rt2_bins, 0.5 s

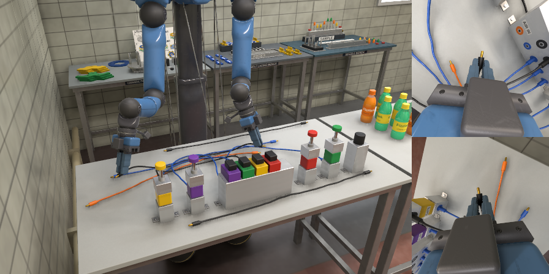R 536 -473 984, 33 -29 -90, -79 -60 -10, 12. L 514 86 966, 36 23 -90, 68 -73 8, 12. Base. Camera 1565 -521 1629, -83 30 -47, 35 94 -2

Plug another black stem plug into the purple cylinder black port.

0 156 192 159 134 120 198 255 157 67 135 120 121 74 254 128 128 128
